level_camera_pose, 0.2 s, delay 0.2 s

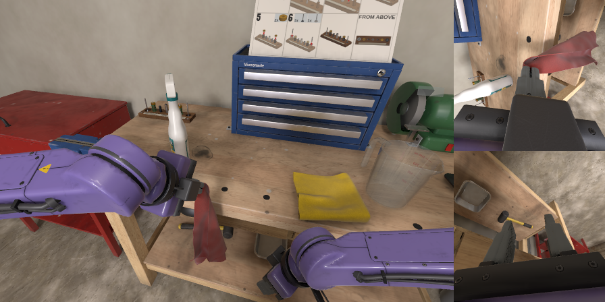R 105 537 236, -23 94 25, -76 -1 -65, 45. L -66 307 313, 28 71 64, -29 70 -65, 2. Base. Head 10 35. Camera 1318, 0 57 82, 100 0 0
R526634309477594525424499435045 L484577328528571564471570435002 B500500500 E500500

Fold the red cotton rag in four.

R526622309 L484565328528571565471570435000
